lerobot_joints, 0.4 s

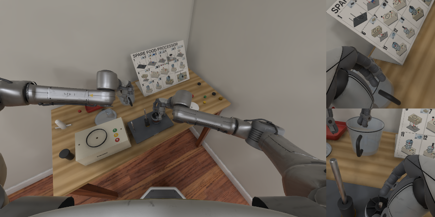R joints 41 32 -64 110 34 -56 70, 561 47 83, -23 40 -89, 93 36 -8, 22, tips 15 23 122, 17 74 124, 7 49 68, -11 47 60. L joints 65 62 -88 118 32 -60 86, 637 202 151, 0 1 -100, -100 9 0, 58, tips 13 -14 134, 26 -88 136, 7 -88 136, -11 -43 71. Torso joints 833. Base. Head 0 52. Camera 132 1 685, 62 0 -79, 0 -100 0
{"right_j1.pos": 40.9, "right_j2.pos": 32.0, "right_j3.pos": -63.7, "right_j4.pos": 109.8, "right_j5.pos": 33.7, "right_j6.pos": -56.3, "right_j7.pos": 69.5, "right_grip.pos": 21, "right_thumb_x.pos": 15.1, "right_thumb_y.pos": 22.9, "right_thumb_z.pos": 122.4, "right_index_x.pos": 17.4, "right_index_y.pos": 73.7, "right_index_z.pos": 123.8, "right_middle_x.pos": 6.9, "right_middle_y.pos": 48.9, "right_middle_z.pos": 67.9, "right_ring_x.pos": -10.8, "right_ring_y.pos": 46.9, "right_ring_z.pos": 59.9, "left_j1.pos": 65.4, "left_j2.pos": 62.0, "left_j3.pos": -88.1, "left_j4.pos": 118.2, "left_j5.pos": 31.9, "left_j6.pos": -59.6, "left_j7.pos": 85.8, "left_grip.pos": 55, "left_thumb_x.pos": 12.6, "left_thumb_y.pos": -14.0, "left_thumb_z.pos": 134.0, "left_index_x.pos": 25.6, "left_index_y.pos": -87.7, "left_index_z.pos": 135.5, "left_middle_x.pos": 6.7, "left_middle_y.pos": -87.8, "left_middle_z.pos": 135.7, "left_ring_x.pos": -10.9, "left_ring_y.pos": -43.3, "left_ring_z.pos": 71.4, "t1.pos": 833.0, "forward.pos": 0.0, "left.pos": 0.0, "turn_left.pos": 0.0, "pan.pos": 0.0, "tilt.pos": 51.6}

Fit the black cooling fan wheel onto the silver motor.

{"right_j1.pos": 40.4, "right_j2.pos": 31.8, "right_j3.pos": -63.8, "right_j4.pos": 109.0, "right_j5.pos": 33.2, "right_j6.pos": -55.5, "right_j7.pos": 69.2, "right_grip.pos": 7, "right_thumb_x.pos": 15.2, "right_thumb_y.pos": 31.2, "right_thumb_z.pos": 120.8, "right_index_x.pos": 19.3, "right_index_y.pos": 65.1, "right_index_z.pos": 120.9, "right_middle_x.pos": 6.9, "right_middle_y.pos": 49.0, "right_middle_z.pos": 67.9, "right_ring_x.pos": -10.8, "right_ring_y.pos": 46.9, "right_ring_z.pos": 59.8, "left_j1.pos": 65.4, "left_j2.pos": 62.0, "left_j3.pos": -88.1, "left_j4.pos": 118.2, "left_j5.pos": 31.9, "left_j6.pos": -59.6, "left_j7.pos": 85.8, "left_grip.pos": 56, "left_thumb_x.pos": 12.5, "left_thumb_y.pos": -14.5, "left_thumb_z.pos": 134.0, "left_index_x.pos": 25.6, "left_index_y.pos": -87.8, "left_index_z.pos": 135.5, "left_middle_x.pos": 6.7, "left_middle_y.pos": -87.8, "left_middle_z.pos": 135.7, "left_ring_x.pos": -10.9, "left_ring_y.pos": -43.8, "left_ring_z.pos": 71.5, "t1.pos": 833.1, "forward.pos": 0.0, "left.pos": 0.0, "turn_left.pos": 0.0, "pan.pos": 0.1, "tilt.pos": 51.6}
